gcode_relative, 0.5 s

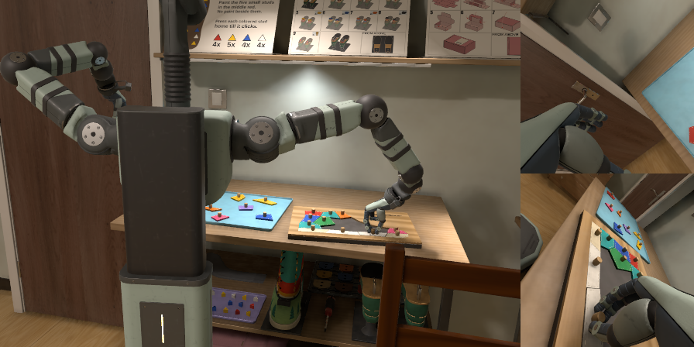R 284 -560 814, -1 1 -100, 62 79 0, 8, tips 13 27 104, 20 48 105, 5 46 105, -9 34 54. L 440 298 1117, 0 0 -100, -100 0 0, 81, tips 13 10 103, 18 -89 104, 3 -89 105, -11 -90 102. Base. Camera -1097 -281 1364, 96 6 -26, 6 -100 2

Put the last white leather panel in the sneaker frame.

T1 G91 G1 X-0.9 Y0.2 Z-0.9 A0.0 B0.0 C0.0 S9.8
T1 M100 (thumb) -0.1 -2.2 -0.1
T1 M100 (index) 0.8 2.0 -0.3
T1 M100 (middle) 0.1 1.7 0.4
